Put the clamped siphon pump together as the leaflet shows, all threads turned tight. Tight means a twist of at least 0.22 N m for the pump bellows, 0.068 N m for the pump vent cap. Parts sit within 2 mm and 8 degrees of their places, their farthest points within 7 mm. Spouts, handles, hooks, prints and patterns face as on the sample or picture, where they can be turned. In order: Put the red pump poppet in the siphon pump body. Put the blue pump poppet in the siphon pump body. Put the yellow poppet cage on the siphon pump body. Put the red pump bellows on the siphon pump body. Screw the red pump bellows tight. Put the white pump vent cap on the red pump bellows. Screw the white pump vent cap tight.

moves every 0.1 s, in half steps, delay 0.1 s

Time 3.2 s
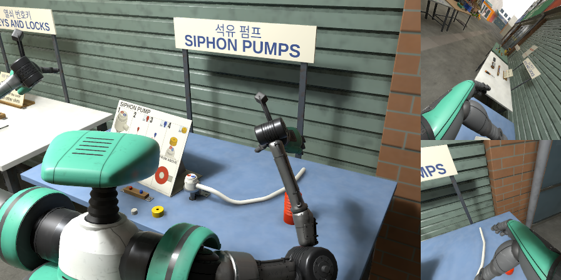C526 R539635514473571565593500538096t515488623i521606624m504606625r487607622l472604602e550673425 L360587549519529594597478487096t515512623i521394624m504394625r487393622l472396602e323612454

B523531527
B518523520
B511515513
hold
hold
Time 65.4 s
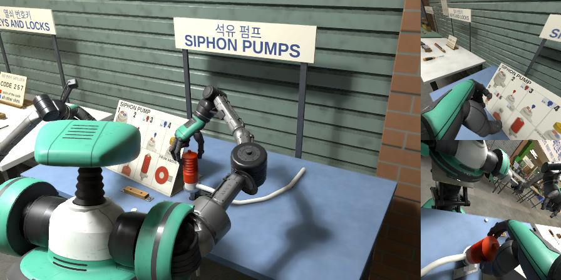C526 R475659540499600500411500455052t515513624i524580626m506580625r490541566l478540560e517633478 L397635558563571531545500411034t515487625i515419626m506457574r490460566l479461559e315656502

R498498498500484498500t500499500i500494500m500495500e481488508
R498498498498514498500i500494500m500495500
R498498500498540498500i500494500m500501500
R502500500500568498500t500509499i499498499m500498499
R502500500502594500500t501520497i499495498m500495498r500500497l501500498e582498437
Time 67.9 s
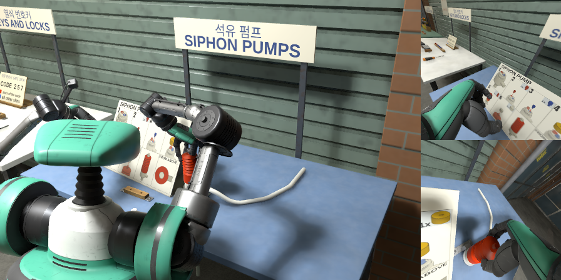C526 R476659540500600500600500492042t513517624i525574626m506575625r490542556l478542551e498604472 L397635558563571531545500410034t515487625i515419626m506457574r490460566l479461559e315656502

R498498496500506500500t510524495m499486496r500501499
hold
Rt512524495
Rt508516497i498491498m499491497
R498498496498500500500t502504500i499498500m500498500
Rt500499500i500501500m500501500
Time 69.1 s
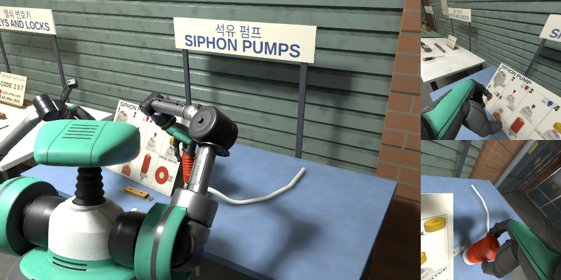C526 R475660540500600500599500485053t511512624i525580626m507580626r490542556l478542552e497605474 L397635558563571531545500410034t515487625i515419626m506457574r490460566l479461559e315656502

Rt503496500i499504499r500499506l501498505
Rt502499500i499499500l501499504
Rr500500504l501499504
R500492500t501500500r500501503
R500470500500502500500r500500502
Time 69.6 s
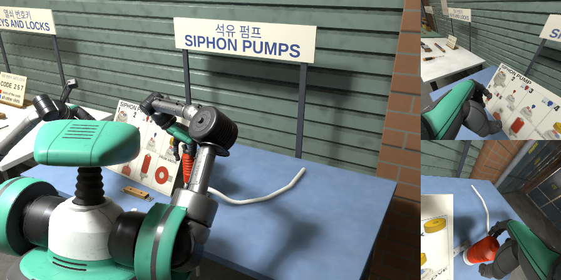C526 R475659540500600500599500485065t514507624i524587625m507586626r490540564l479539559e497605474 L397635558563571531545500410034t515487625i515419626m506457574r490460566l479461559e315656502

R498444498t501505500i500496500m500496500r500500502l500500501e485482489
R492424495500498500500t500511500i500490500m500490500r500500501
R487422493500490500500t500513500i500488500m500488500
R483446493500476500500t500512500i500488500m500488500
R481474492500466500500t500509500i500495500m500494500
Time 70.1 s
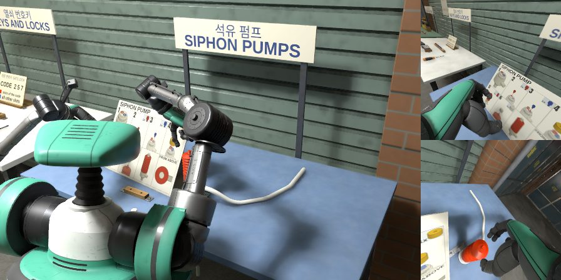C526 R474644539500600500599500488044t515518624i524576625m507576626r490540566l478539560e494601471 L397635558563571531545500410034t515487625i515419626m506457574r490460566l479461559e315656502

R479492492500462500500t500502500i500495500m500495500
R477494492502460500500t500502500i500497500e514484477
R475496490500460500500i500498500m500497499
R475498488500460500500t500499500m500499500
R475502490500460500500t500502500i500498500m500498500
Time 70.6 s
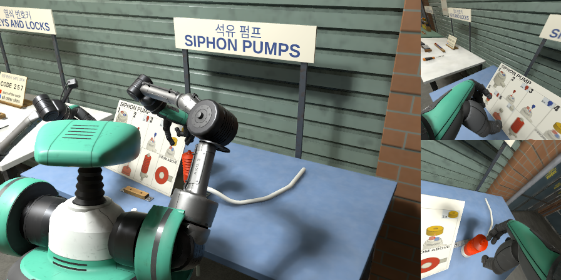C526 R468642537500600500597500522032t515523624i524570625m507569625r490540566l478539560e497597466 L397635558563571531544500410034t515487625i515419626m506457574r490460566l479461559e315656502

R473506490500460502500t501510498i499494499m500495499r500500498l501500498
R473510490500460500500t500501500i500499500m499500500r500500501l501500500
R471516488500460500500t500499500i500501500m500502500r500500501
R473520488500460500500r500500501l500500501e521502490
R473524488500460502500e521504492
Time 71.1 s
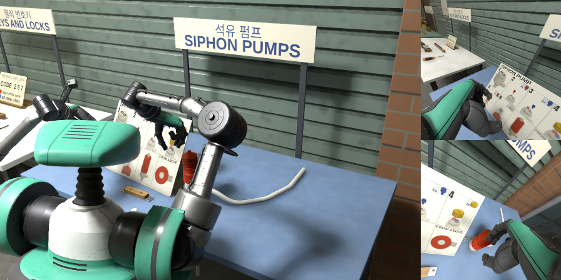C526 R461645534500600500584500555028t515525624i523568625m506569625r490540566l479539560e502597463 L397635558563571531545500410034t515487625i515419626m506457574r490460566l479461559e315656502

R473524490500462502500e525508494
R473526490500462502500e530522504
R473524490500460500500e533528509
R475526490500460500500e531528509
R475524490500460500500e526520502
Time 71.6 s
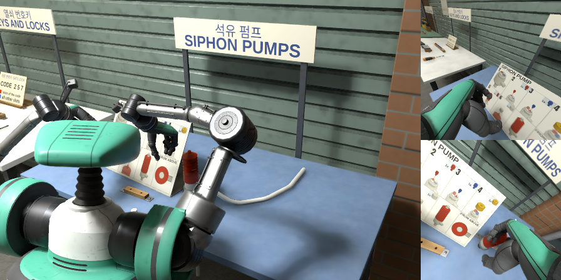C526 R454651532500600500560500580030t515524624i524569625m507570625r490540566l479539560e509601463 L397635558563571531545500410034t515487625i515419626m506457574r490460566l479461559e315656502

R473526490500460500500e522516500
R473528490500460500500
R475526490500460502500
R477528490500462502500
R479528490500462500500
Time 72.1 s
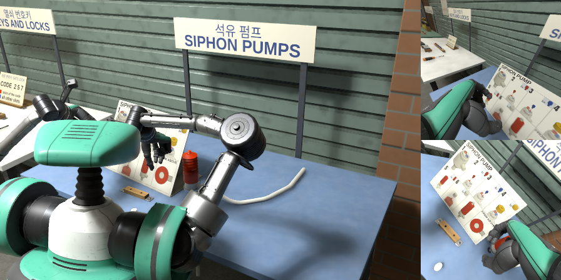C526 R447658529500600500529500596030t515524624i524569625m507570625r490540566l479539560e514606463 L397635558563571531545500410034t515487625i515419626m506457574r490460566l479461559e315656502

R477532490500460500500
R473536490500460500500e520522504
R471544488500460502500e516522505
R469550487500460502500
R469556487500460502500
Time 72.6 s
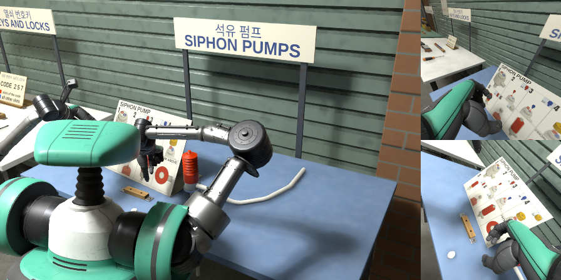C526 R440669527500600500491500600030t515524624i524569625m507570625r490540566l479539560e520613465 L397635558563571531545500410034t515487625i515419626m506457574r490460566l479461559e315656502

R471558490500462500500
R473558490500462500500
R473558488500462500500
R475554490500464502500e507530513
R479546492502468502500
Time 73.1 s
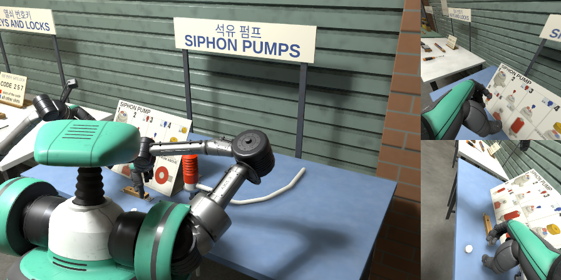C526 R433682524501600500461501592030t515524624i524569625m507570625r490540566l479539560e521620469 L397635558563571531545500410034t515487625i515419626m506457574r490460566l479461559e315656502

R484534495500476500500
R490522495500484500500
hold
R498504498
hold
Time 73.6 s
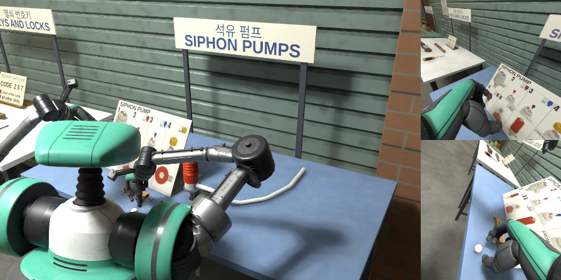C526 R430689523500600500447500585030t515524624i524569625m507570625r490540566l479539560e521625471 L397635558563571531545500410034t515487625i515419626m506457574r490460566l479461559e315656502

hold
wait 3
R491508491
R483516483
R483524483500498500500
R491522491
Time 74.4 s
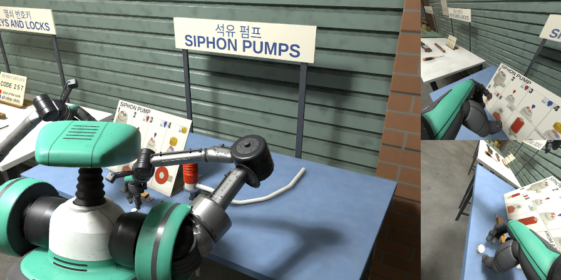C526 R429691522500600500448500585030t515524624i524569625m507570625r490540566l479539560e521625472 L397635558563571531545500410034t515487625i515419626m506457574r490460566l479461559e315656502

R498522498
R500520498500498500500t500502500i500498500m500497500
R500514498500500500500t500504500i500496500m500495500
Ri500496500m500495500
R500500500t500504500i500496500m500495500
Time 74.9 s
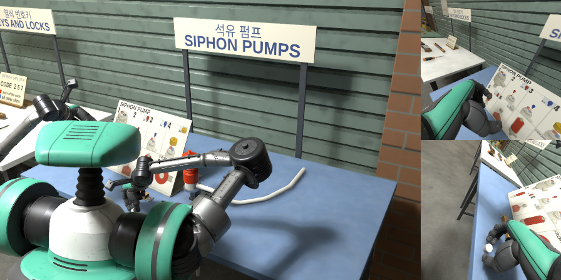C526 R428696520500600500447500585025t515527624i524567625m507566625r490540566l479539560e520628474 L397635558563571531545500410034t515487625i515419626m506457574r490460566l479461559e315656502

Rt500503500i500496500m500495500
Rt500503500i500496500m500495500
Rt500503500i500496500m500495500
Rt500503500i500495500m500495500
Rt500499500i500495500m500500499
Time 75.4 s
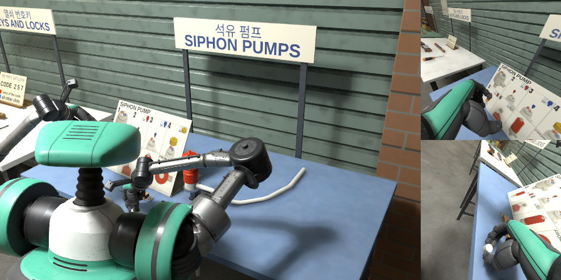C526 R428696520500600500447500585016t515530624i524561625m507560626r490540566l479539560e520628474 L397635558563571531545500410034t515487625i515419626m506457574r490460566l479461559e315656502

Ri500495500
Rt500505499i500499500m500497499
Rt501512497i499498498m499494498r500500497l500500498
Rt501511498i499499499l501500497
Rt501510497i499497498r500500497
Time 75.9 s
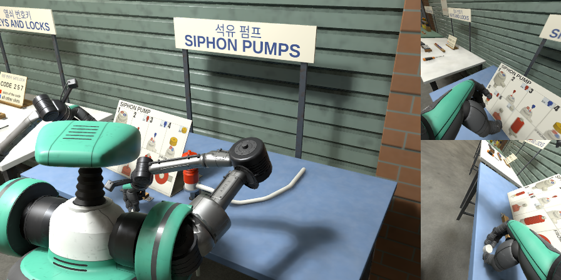C526 R428696520500600500447500585014t515530624i524558626m507559625r490540566l479539559e520628474 L397635558563571531545500410034t515487625i515419626m506457574r490460566l479461559e315656502

Rt501510497i499496498m500494498r500500497l501501497
Ri499495498r500500497
R500486500r500500497l500500498e498488496
R500464500r500500497l500500498e499478490
R510438505500502500500t500511497l500500498e508468479
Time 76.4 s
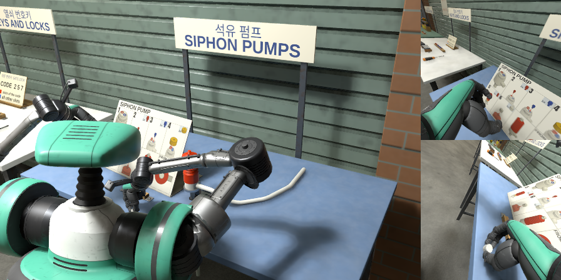C526 R428696520500600500447500585013t516531624i523559625m506558625r490540561l479540555e520627474 L397635558563571531545500410034t515487625i515419626m506457574r490460566l479461559e315656502

R525420510500504500500m500494497r500501497l500501498
R539406519500508500500i499495499l500501498
R546404524500508500500m500493497
R550406526500508500500t500512497r500501499
R556410529500508500500i499494498l500501499e519480465
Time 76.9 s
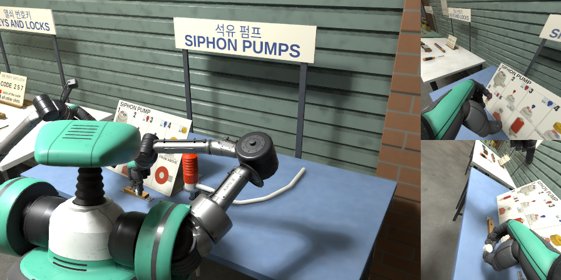C526 R434676524500600500451500587012t516531624i523559625m507558625r490541557l478541552e524620467 L397635558563571531544500410034t515487625i515419626m506457574r490460566l479461559e315656502

R562416531500510500500
R569422534500512500500t500513496r499501499
R573428536498514500500m499493497
R577432538500514500500t500514496r499501499
R581442541500514498500m499492497r500501499
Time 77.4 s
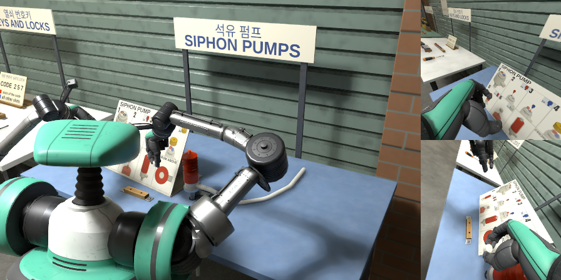C526 R450655532500600500459500591012t515531624i523559625m507558625r490542556l478542551e529618459 L397635558563571531544500410034t515487625i515419626m506457574r490460566l479461559e315656502

R587452543500516498500e507496485
R587466543500516500500e505496488
R583480541500516500500
R569492534500512500500
R550500526500508498500
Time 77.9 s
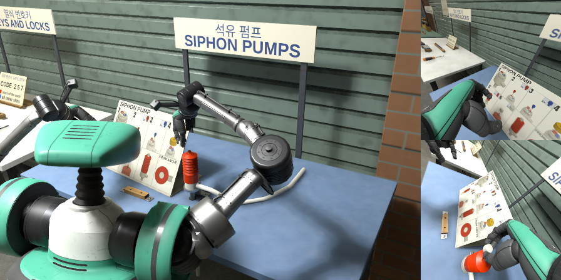C526 R471644542500600500471500596012t515531624i523559625m506558625r490543556l478542551e531617456 L397635558563571531545500410034t515487625i515419626m506457574r490460566l479461559e315656502

R531500517500506498500
hold
hold
hold
hold
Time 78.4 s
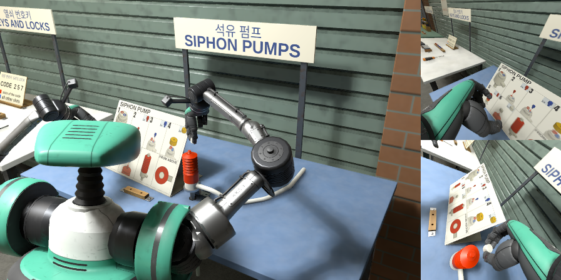C526 R479644546500600499476501597012t515531624i523559625m506558625r490543556l478542551e532619456 L397635558563571531545500410034t515487625i515419626m506457574r490460566l479461559e315656502

R500500500
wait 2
R490502481
R479508464
R479512464
R486518477
